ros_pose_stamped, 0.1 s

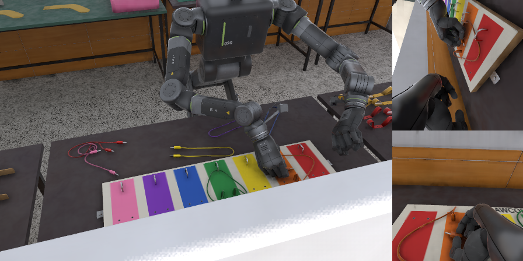R 698 -51 20, 16 54 -83, 96 -27 0, 0, tips 18 35 105, 19 56 107, 6 43 72, -10 40 64, -21 39 58. L 739 140 83, 69 14 -71, -21 98 -1, 13, tips 17 -27 107, 17 -67 108, 6 -43 74, -10 -41 66, -21 -39 60. Base. Camera 1252 -490 748, -74 19 -65, 26 96 -1
right_pose: {position: {x: 0.6978, y: -0.0513, z: 0.0202}, orientation: {x: -0.762, y: -0.576, z: -0.236, w: 0.176}}
right_gripper: {position: 0.0000}
right_thumb: {thumb_x: 0.0175, thumb_y: 0.0347, thumb_z: 0.1054}
right_index: {index_x: 0.0186, index_y: 0.0560, index_z: 0.1073}
right_middle: {middle_x: 0.0062, middle_y: 0.0434, middle_z: 0.0722}
right_ring: {ring_x: -0.0096, ring_y: 0.0403, ring_z: 0.0640}
right_little: {little_x: -0.0212, little_y: 0.0391, little_z: 0.0579}
left_pose: {position: {x: 0.7391, y: 0.1398, z: 0.0833}, orientation: {x: -0.097, y: 0.919, z: 0.037, w: 0.380}}
left_gripper: {position: 0.0127}
left_thumb: {thumb_x: 0.0170, thumb_y: -0.0273, thumb_z: 0.1066}
left_index: {index_x: 0.0174, index_y: -0.0666, index_z: 0.1079}
left_middle: {middle_x: 0.0059, middle_y: -0.0433, middle_z: 0.0741}
left_ring: {ring_x: -0.0100, ring_y: -0.0405, ring_z: 0.0661}
left_little: {little_x: -0.0211, little_y: -0.0393, little_z: 0.0596}
base: {forward: 0.0000, left: 0.0000, turn_left: 0.000}

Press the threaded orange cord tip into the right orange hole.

right_pose: {position: {x: 0.6976, y: -0.0513, z: 0.0202}, orientation: {x: -0.762, y: -0.576, z: -0.236, w: 0.177}}
right_thumb: {thumb_x: 0.0181, thumb_y: 0.0385, thumb_z: 0.1038}
right_index: {index_x: 0.0189, index_y: 0.0522, index_z: 0.1053}
right_middle: {middle_x: 0.0062, middle_y: 0.0434, middle_z: 0.0693}
right_ring: {ring_x: -0.0096, ring_y: 0.0403, ring_z: 0.0611}
right_little: {little_x: -0.0203, little_y: 0.0391, little_z: 0.0556}
left_pose: {position: {x: 0.7391, y: 0.1400, z: 0.0833}, orientation: {x: -0.097, y: 0.919, z: 0.037, w: 0.380}}
left_gripper: {position: 0.0129}
left_thumb: {thumb_x: 0.0169, thumb_y: -0.0278, thumb_z: 0.1066}
left_index: {index_x: 0.0174, index_y: -0.0666, index_z: 0.1078}
left_middle: {middle_x: 0.0058, middle_y: -0.0436, middle_z: 0.0737}
left_ring: {ring_x: -0.0100, ring_y: -0.0402, ring_z: 0.0655}
left_little: {little_x: -0.0217, little_y: -0.0393, little_z: 0.0590}
base: {forward: 0.0000, left: 0.0001, turn_left: 0.000}
